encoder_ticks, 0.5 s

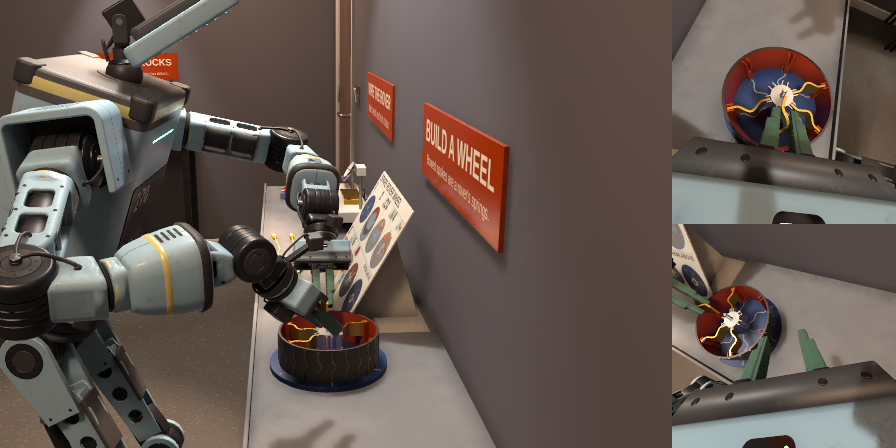R joints 26 72 -14 120 -103 49 -8, 470 -331 156, 54 44 -72, 63 -78 -1, 39. L joints 97 15 -99 91 -95 38 -7, 463 -117 111, 5 -66 -75, -99 -13 4, 12. Torso joints 466. Camera 496 -1443 630, -1 96 -27, 100 1 0
2340,2865,1884,3412,876,2607,1953,39,3151,2216,924,3087,971,2478,1965,12,466

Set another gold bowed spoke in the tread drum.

2339,2865,1884,3411,877,2605,1952,39,3140,2208,922,3070,976,2476,1948,0,466
